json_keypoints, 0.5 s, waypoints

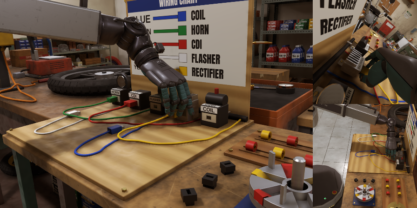R 624 -464 33, 8 -8 -99, -34 -94 5, 37, tips 12 31 121, 19 96 121, 3 69 124, -12 55 119, -28 61 107. Camera -24 -729 237, 87 43 -26, 43 -90 -5
{"arm": {"points": [615.2, -454.0, 152.7, 633.9, -437.1, 32.0, 614.4, -490.3, 34.9], "thumb": [12.0, 30.6, 121.1], "index": [18.5, 96.0, 121.1], "middle": [3.5, 68.6, 123.7], "ring": [-12.3, 55.1, 118.8], "little": [-27.9, 61.3, 107.5]}}

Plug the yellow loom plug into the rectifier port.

{"arm": {"points": [619.6, -455.6, 151.1, 636.4, -445.9, 30.9, 622.0, -485.2, 33.0], "thumb": [16.2, 55.1, 111.1], "index": [18.5, 96.2, 120.9], "middle": [4.6, 53.0, 117.9], "ring": [-11.4, 45.8, 115.3], "little": [-27.8, 61.8, 107.5]}}
